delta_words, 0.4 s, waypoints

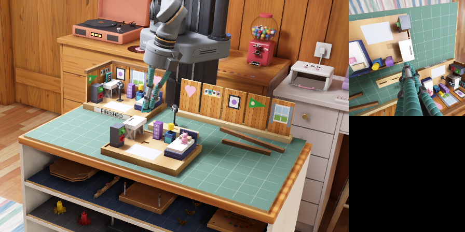R -44 550 1407, -19 98 4, -98 -19 -10, 10. Base. Camera 681, 3 38 92, 100 -7 0

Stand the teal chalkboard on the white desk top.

R left 39 down 4 near 25 tipaway 6 ccw 27 close 2 B500500500
